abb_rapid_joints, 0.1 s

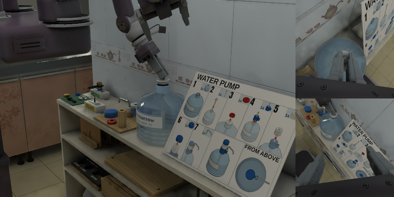R joints 58 -3 31 135 70 46 -7, 300 -281 452, 56 39 -73, 80 -48 36, 94. L joints -17 43 42 82 126 26 20, 490 -27 243, 34 -48 -81, -81 -59 1, 12. Torso joints 933. Base. Camera -337 -1069 583, 56 77 -31, 81 -59 -1
T_ROB_R: MoveAbsJ [57.5,-3.3,30.6,134.9,70.1,46.4,-6.8], vmax, fine, tool0;
T_ROB_R: g_MoveTo 94.0;
T_ROB_L: MoveAbsJ [-17.1,42.5,41.7,81.6,125.7,26.0,20.5], vmax, fine, tool0;
T_ROB_L: g_MoveTo 12.5;
Set_torso [932.8];
Set_base [0.0,0.0,0.0];

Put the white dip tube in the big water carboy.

T_ROB_L: MoveAbsJ [-17.3,43.2,42.2,80.8,126.5,26.2,19.8], vmax, fine, tool0;
T_ROB_L: g_MoveTo 6.2;
Set_base [0.0,-0.1,0.0];
